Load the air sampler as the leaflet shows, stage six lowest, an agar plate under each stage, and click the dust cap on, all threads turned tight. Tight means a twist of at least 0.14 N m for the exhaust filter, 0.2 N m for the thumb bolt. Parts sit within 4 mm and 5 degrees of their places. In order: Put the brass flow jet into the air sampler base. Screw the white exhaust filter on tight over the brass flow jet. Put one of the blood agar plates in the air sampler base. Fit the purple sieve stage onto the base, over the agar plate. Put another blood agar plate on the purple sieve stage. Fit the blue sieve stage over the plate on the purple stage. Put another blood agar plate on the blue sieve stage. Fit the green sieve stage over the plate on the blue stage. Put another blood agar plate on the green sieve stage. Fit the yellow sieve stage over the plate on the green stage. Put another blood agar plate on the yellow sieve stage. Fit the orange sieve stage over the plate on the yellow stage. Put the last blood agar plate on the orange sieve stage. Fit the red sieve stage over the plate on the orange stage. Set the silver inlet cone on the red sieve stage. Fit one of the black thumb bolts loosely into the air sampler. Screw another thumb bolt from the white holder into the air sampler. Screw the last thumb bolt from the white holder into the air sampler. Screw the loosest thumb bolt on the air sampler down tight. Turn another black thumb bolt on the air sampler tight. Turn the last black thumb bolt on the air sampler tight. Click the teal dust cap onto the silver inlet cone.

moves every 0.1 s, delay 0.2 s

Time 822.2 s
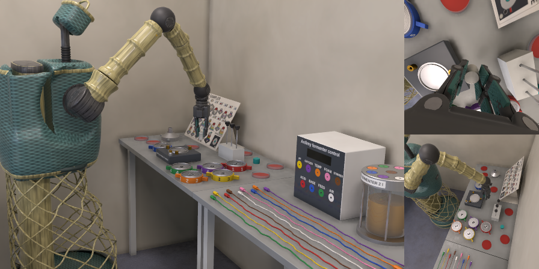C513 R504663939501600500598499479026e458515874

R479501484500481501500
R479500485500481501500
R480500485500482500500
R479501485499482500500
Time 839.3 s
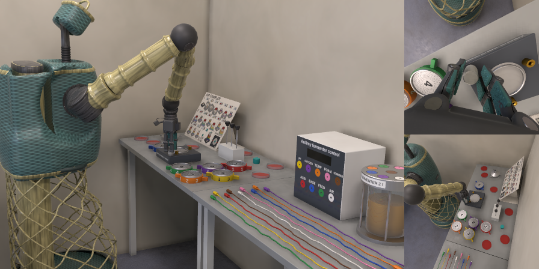C513 R466674904500600500528500596036e484531819

hold
hold
R499500501500502500500
R499500501500518500500
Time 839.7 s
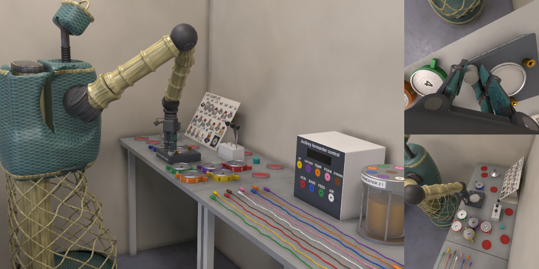C513 R466674903500600500528500596027e484531819

R499500501500538500500e492489511
R499500501500548500500
R499500501500551500500e488484517
R499501501500552501500
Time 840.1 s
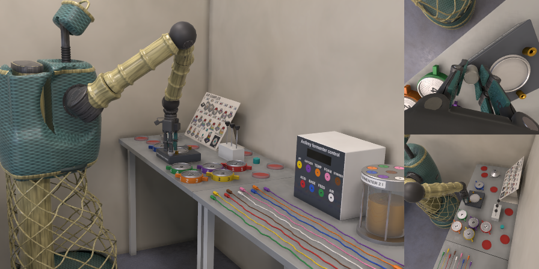C513 R466674903500600499554500584027e482529822

R498501500500551501500
R498501500500551500500e483480524
R498501500499552500500
R498501500500552501500
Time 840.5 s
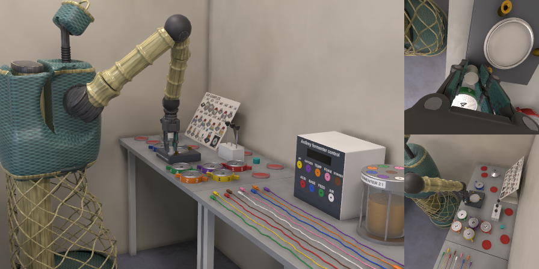C513 R467674904500600500597500523027e476521830

R497501500500552501500e477481530
R497501500499551501500
R497501500500551501500e476485532
R497501500500552501500
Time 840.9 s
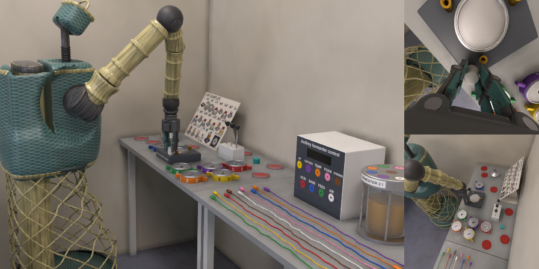C513 R467674904501600500585499448027e466512842

R497501501500552501500
R497501501500552501500e477491530
R497501501500551501500
R497501501500551501500
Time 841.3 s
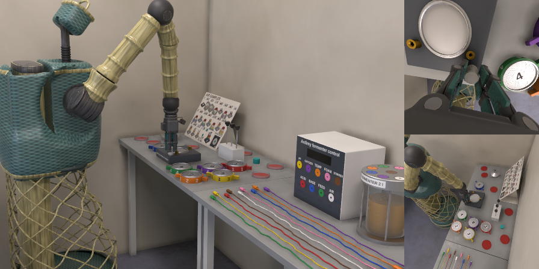C513 R467674903501600500524500403027e455506856

R497501501500552500500e481496525
R498501501500552500490
R498501501500551501500
R498501501500551501500
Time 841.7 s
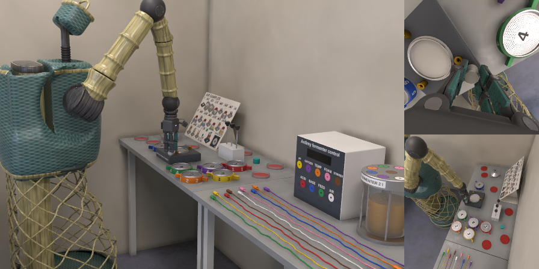C513 R467674903501600500449500414027e446503867

R498502501500552500500
R498502501500552500500
R499502501500551501500e486501518
R499502501500551501500e487502517
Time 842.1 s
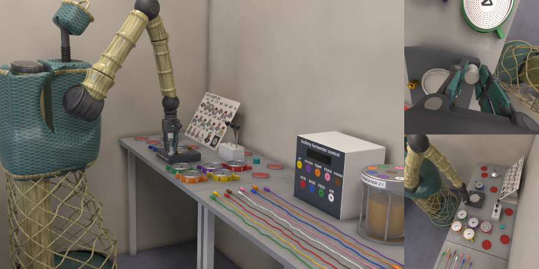C513 R467674903501600500403501474026e439502876

R499502501500552500500
R499502501500552500500e486503519
R499502500500550501500
R499502500500534501500
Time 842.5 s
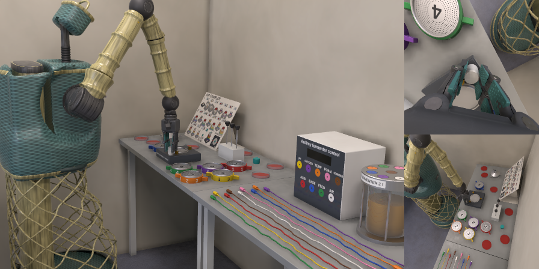C513 R466674903501600500413501549026e432502884

R499502500500514500500
hold
hold
R499502500500500500510
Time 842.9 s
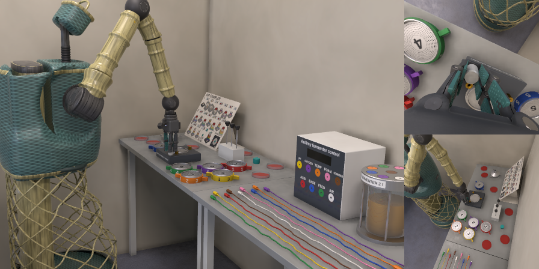C513 R466674904501600500447501585026e427503889

hold
hold
hold
R500499500500491500500
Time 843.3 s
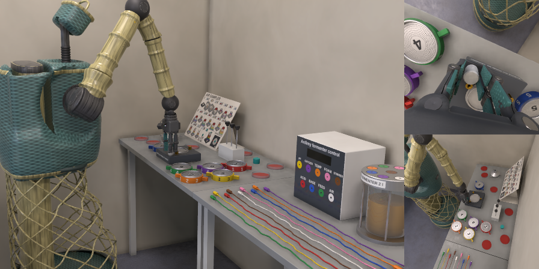C513 R466675904501600500448501585037e428503889

R500499501500471500500
R500500501500455500500
R500500500500450500500
R499500500500449500500e517499481
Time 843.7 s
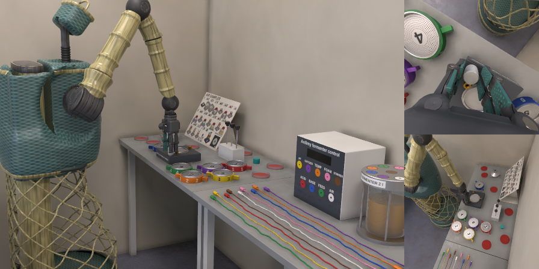C513 R466674904501600500432501573037e429503887

R499500500500449500500
R500500500500449500500e517500481
R500500501499449500500
R500500501499449500500e516501482
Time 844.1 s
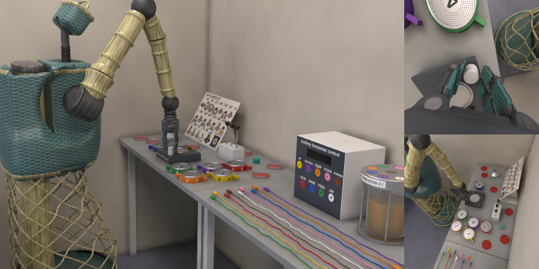C513 R466675904500600500400500504037e436502879

R499499501500449500500
R500499500501449500500
R500500499500449500500
R499500500500449500500e520505477
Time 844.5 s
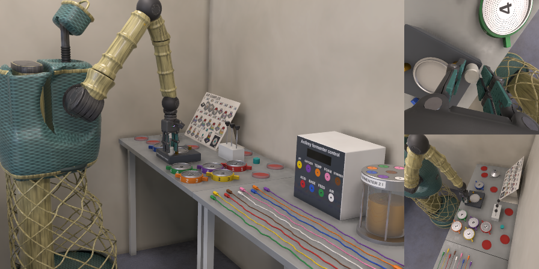C513 R466675904500600499426500432037e443503871

R499500501500449500500
R500500500500449500500e523508472
R500500500500449500500e525511469
R500500500500449500500e526513468
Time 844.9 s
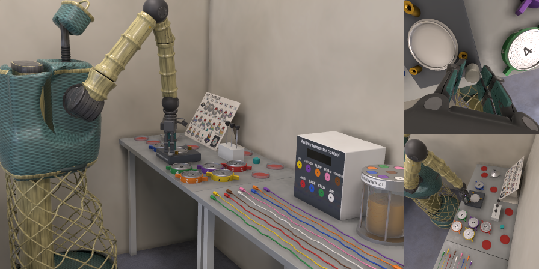C513 R466675904500600500496500400037e452505861

R500500500500450499500e527515467
R500499500500449499500
R499500500500449500500
R499500501500449500500
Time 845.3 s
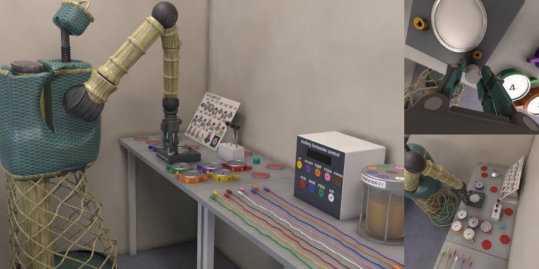C513 R466675904500600499568499426037e463510847

R500500501500449500500e523521471
R500500500500449500500
R500500499500449500500
R499499500500449500500e516519478
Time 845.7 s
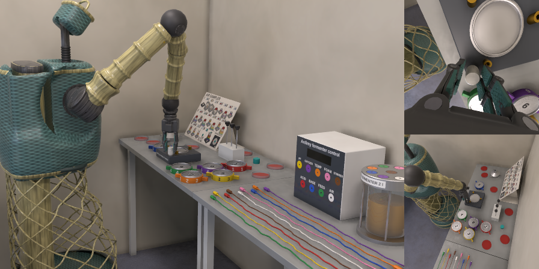C513 R466674904500600499600499496037e474519834

R499500501500449500500
R500500500501448500500e513518482
R500500500501448500500e512517483
R500500500500457499500
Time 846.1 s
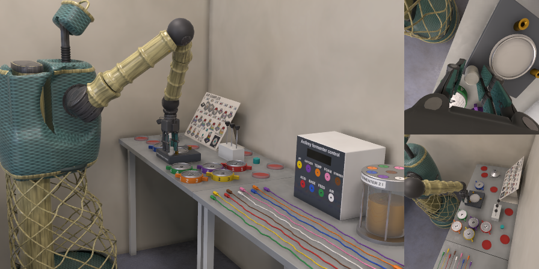C513 R466675904500600499574500567037e481527824

R500500501500477499500e504508495
R499501501
hold
hold
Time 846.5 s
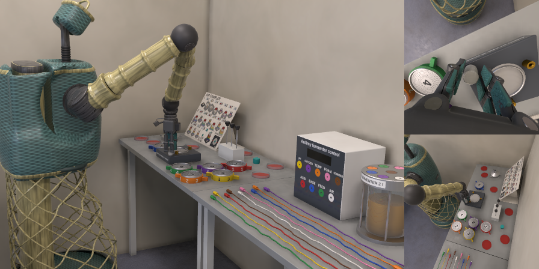C513 R466675904501600500523500597037e484532819

R500499500500500500482
hold
R500500500
hold
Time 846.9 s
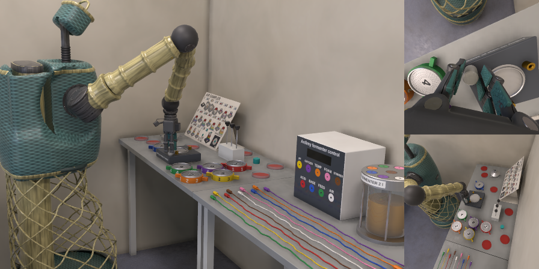C513 R466675904501600500523500597036e484533819

R500500501500502500500
R500500501500518500500
R500500501500538500500e493489511
R500500501500548500500
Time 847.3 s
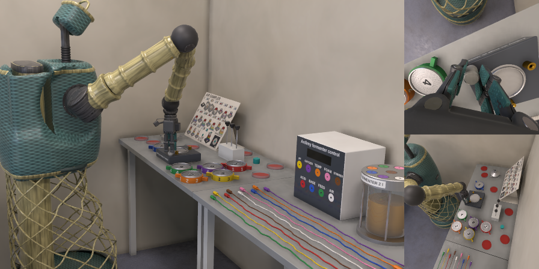C513 R466675903500600499524500597028e484533819

R500500501500550501500e489484515
R499500501500551501500e488484517
R499500500500551500500e486483519
R499501500499551500500
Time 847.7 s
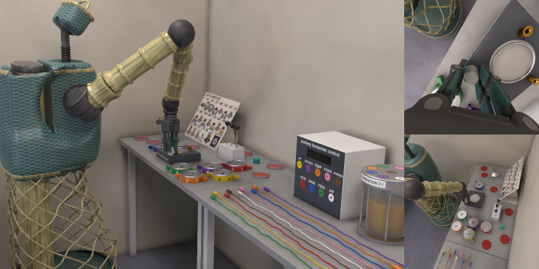C513 R466675904500600500578500562028e480527825

R498501500499551501500e483482524
R498501500500552501500
R498501500500552501500e480482528
R497501500499551501500
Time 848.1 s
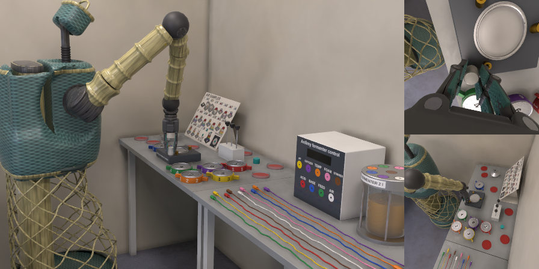C513 R467675904501600500599499489028e473518834

R497501500499551501500e477484531
R497501500500551501500
R497501500500551501500
R496501501500551501500e476489532
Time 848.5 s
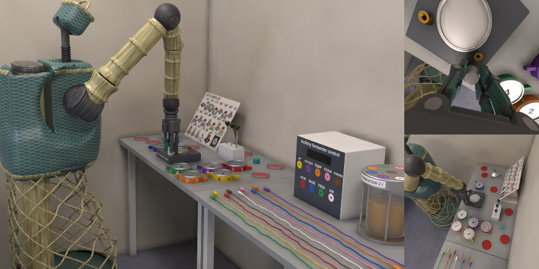C513 R467675904501600500563499422028e463510847

R496501501500551501500e478491530
R496501501500551501500e479493528
R496501501500551501500e480495526
R497501502500551500500e481497524
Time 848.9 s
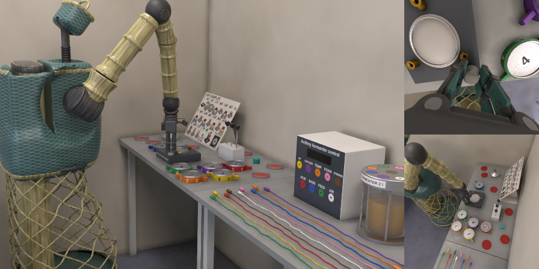C513 R467675903501600500490500400028e452505860

R497501502500551500500
R497501502500551501500
R498501502500551501500
R499501501500551500500
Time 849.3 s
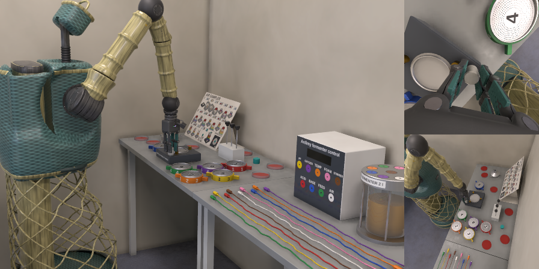C513 R467675903501600499423500436028e444503870

R499501501500552500500e486500519
R499501501500553500500
R499501500500552500500
R499501500500552500500
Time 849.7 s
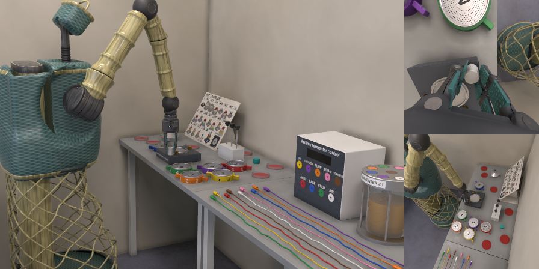C513 R467675904501600499400501507028e437502879

R499501501501550500500e487502516
R499501500500535500500
R499501500500515500500
hold
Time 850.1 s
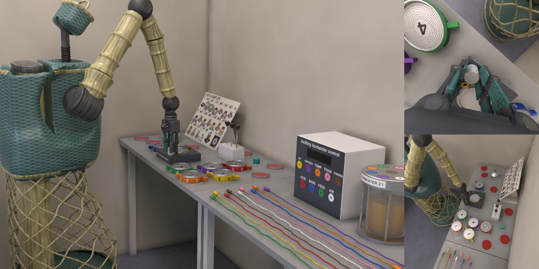C513 R467675904500600500433500574028e431503886

hold
R499501500500500500512
hold
hold
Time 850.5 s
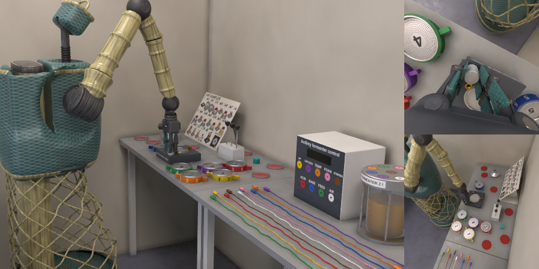C513 R466675904500600500443501582027e429503888

R500500500
R500496500
R500487500
R502478500500498500540e477488496
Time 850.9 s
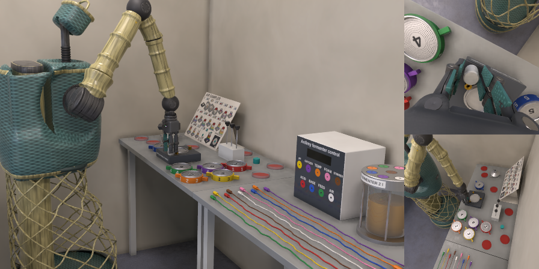C513 R466675904500600500443501582039e429503888

R508470499500494500540e475485491
R516470499500489500540
R524479498500485500540
R528489498500482501521
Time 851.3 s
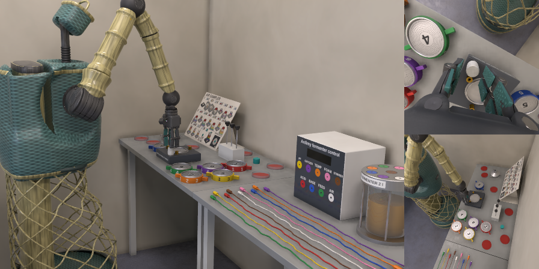C513 R468666903501600500440501580055e421498886

R529493498500481500500
R529493498500481500500
R528492498499481500500
R529492498500481499500
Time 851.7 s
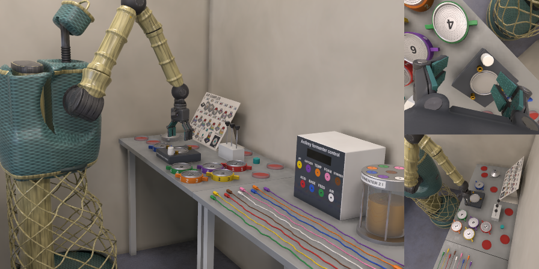C513 R480659903500600500421500562099e425496878

R529492498500481499500e520501481
R528492498500482500500
R528492498500482500500
R529492498500481499500
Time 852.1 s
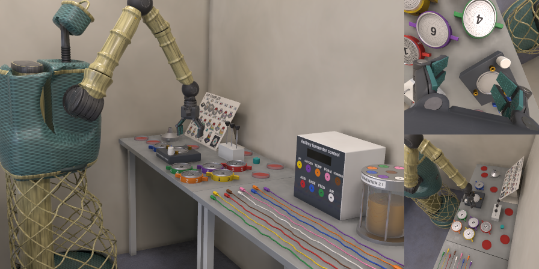C513 R492656901500600500407500536099e433497871

R529492498500481499500
R528492498500482500500
R529493498500482500500
R529492498500481499500e520507478
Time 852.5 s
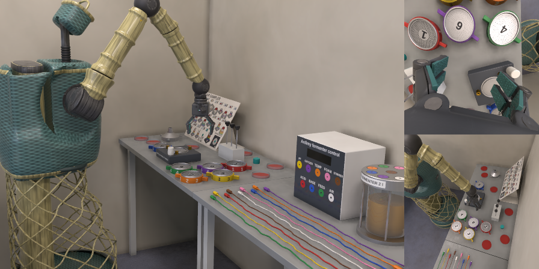C513 R505652900500600500400500508099e442498863

R528492498500481499500
R528492498500481500500
R528492498500481500500
R529492498500482499500
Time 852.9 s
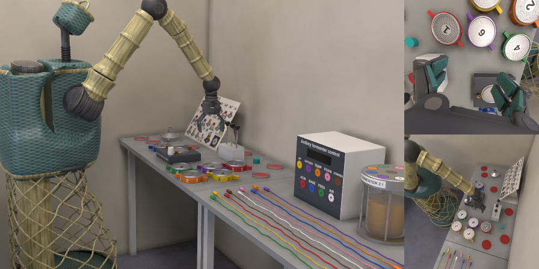C513 R518649899500600500402500480099e451501853

R529492498500482499500
R528492498500481500500
R529492498500481500500e519513480
R529494498500482499500e519515481
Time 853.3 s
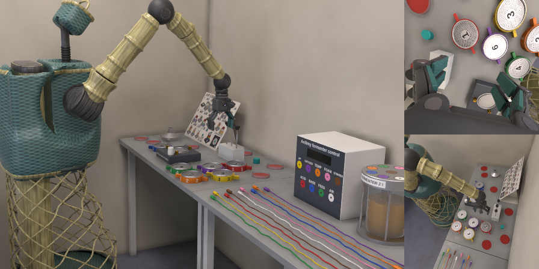C513 R531646898500600500412500452099e459506845

R528497498500482499500e519516484
R529502498500481499500e520518488
R529511498500481500500
R529518498500482500500
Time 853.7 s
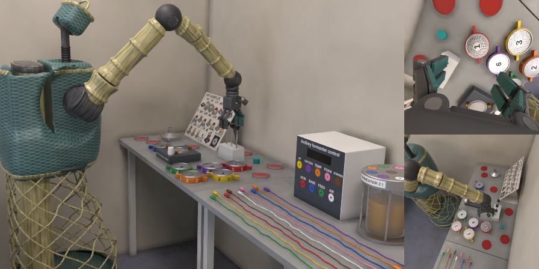C513 R543643897500600499429500429099e467512837

R529522498501482499500
R528522498501481499500
R528522498500481499500
R529522498500482499500
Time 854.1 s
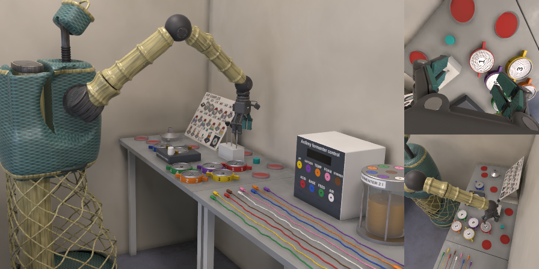C513 R556650896500600500452500412099e478524834

R529523498500482499500
R528523498500481499500e521534495
R528522497500481499500
R529522497500482499500
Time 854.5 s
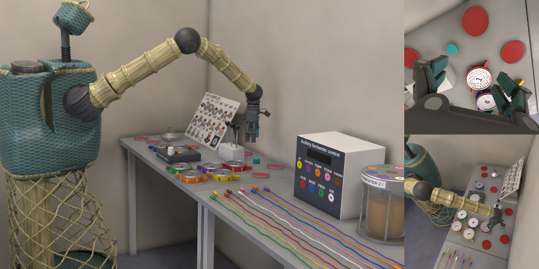C513 R569660895500600499479499402099e488538833

R529522498500482499500
R529522499501481499500
R528522498501481499500
R526521498500483499500
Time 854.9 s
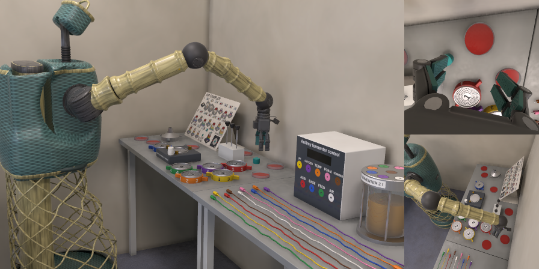C513 R582670893500600499508499400099e496553832

R522517499500486499500
R517512500500489499500
R511507499500493499500
R506505499500496499500
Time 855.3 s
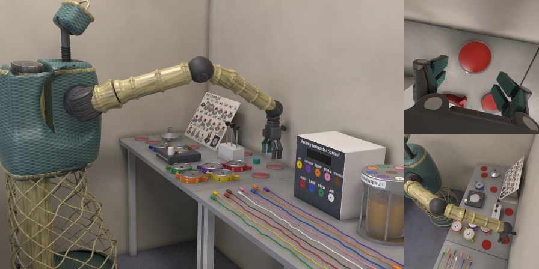C513 R593679892500600500534500406099e501568835

hold
hold
hold
hold
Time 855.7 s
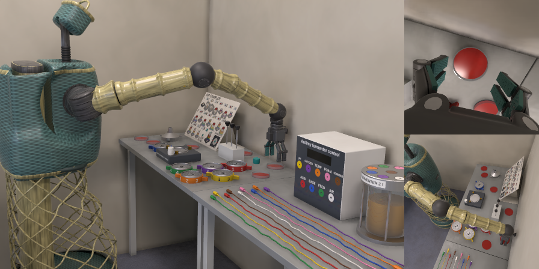C513 R597682892500600500541500409099e503573836

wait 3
R499499501
R499498501
hold
hold
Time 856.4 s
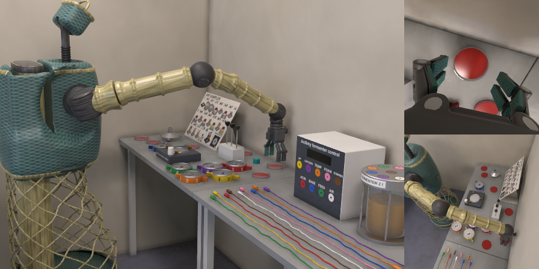C513 R597682892500600500541500409099e503572836

hold
R501507503
R503515505
R502519504
R502517502
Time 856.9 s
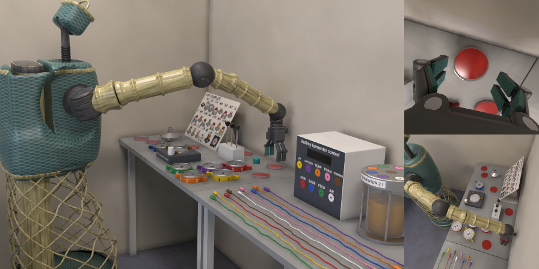C513 R597683893500600500541500409099e503573837

R500513501
R499510501
R500505501
hold
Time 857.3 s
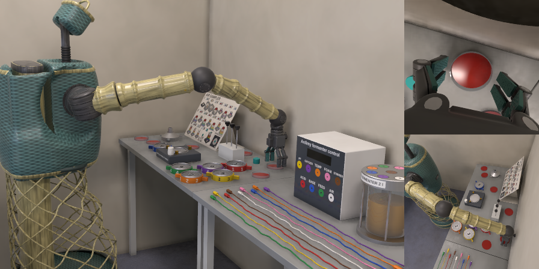C513 R598690894500600500541500409099e504579839

hold
R499499500
hold
hold
